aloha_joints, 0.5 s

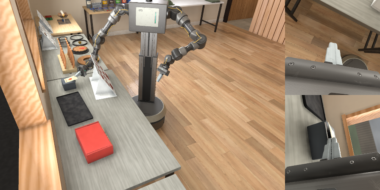R joints 10 42 -74 38 62 -4 6, 477 -627 91, 95 -30 -12, 9 -11 99, 0. L joints 58 43 -94 104 -29 -31 83, 521 169 162, 42 -39 -82, -68 -73 0, 0. Torso joints 929. Base. Camera 2139 267 1125, -81 -12 -57, -16 99 3
[1.004, 0.749, -1.639, 1.812, -0.499, -0.535, 1.442, 0.00, 0.182, 0.740, -1.286, 0.659, 1.081, -0.076, 0.107, 0.00, 0.929, 0.000, 0.000, 0.000]

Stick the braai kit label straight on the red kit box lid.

[1.005, 0.749, -1.639, 1.811, -0.499, -0.534, 1.442, 0.01, 0.131, 0.952, -1.307, 1.003, 1.119, -0.186, 0.017, 0.00, 0.929, 0.000, 0.000, 0.000]
